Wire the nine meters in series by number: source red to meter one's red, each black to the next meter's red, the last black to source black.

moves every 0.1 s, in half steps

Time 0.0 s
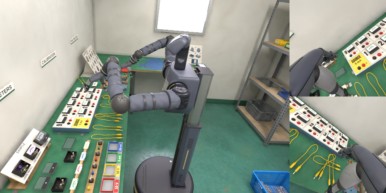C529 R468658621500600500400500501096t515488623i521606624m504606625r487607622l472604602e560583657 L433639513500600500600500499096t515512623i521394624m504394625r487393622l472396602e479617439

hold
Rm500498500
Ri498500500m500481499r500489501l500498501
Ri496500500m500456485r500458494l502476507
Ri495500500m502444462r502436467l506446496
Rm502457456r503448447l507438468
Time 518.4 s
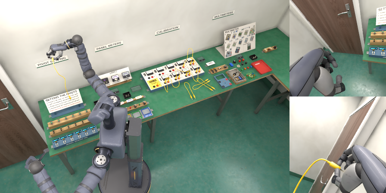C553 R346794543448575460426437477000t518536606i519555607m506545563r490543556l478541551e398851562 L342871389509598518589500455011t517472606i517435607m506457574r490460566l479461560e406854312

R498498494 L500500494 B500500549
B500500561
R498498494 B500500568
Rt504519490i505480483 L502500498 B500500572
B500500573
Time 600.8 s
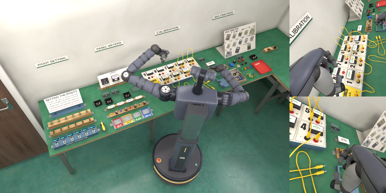C553 R675934641499600500507500600014t517527606i517567607m507544574r490540566l478540559e718901550 L553871624518598490452500412012t517472606i517434608m506457574r490460566l478461559e473854562

R500596512500504498500
R500574508
R500548506502502498500
R500522502
hold
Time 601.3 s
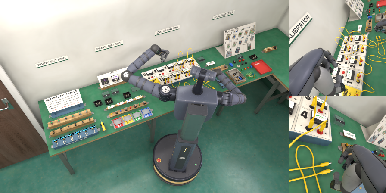C553 R675949642500600500509500600014t517527606i517567607m507544574r490540566l478540559e714908549 L553871624518598490452500412012t517472606i517434608m506457574r490460566l478461559e473854562

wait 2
R500500500
R500508500e502496502
R500520500500502500500
R500534502500504500500
R498550500500504502500
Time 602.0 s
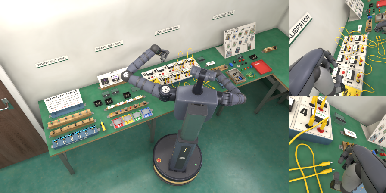C553 R675953643500600500510500599014t517527606i517567607m507544574r490540566l478540559e714908548 L553871624518598490452500412012t517472606i517434608m506457574r490460566l478461559e473854562

R500552500500504502500
R500540500
R500530500
R500524500
R500518500
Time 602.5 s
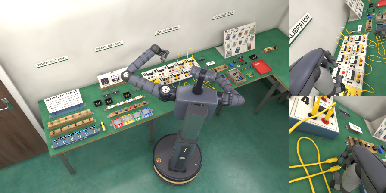C553 R675963643499600500512500599014t517527606i517567607m507544574r490540566l478540559e711912547 L553871624518598490452500412012t517472606i517434608m506457574r490460566l478461559e473854562

R500512500
R500508500
hold
hold
Rt500504500i500496500
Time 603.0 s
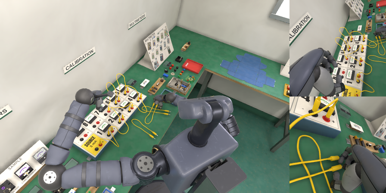C547 R550796500499600500452500588014t517527606i517567607m507544574r490540566l478540559e635744443 L462702414521598503513500401012t517472606i517434608m506457574r490460566l478461559e434686317

hold
Rt501504500i501496500
Ri501496500
Rt500502500i500496500
Ri500496500
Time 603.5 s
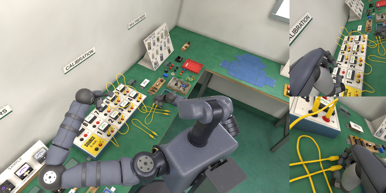C547 R550796500499600500452500588007t518531606i518562607m507544574r490540566l478540559e635744443 L462702414521598503513500401012t517472606i517434608m506457574r490460566l478461559e434686317

Rt500503500i500500501
Rt501502499i501497499
Rt501511495i502489494m500500498r500500498l501500498
Rt502518489i504481488m500500497r500500497
Ri503484490m500500497l501501497
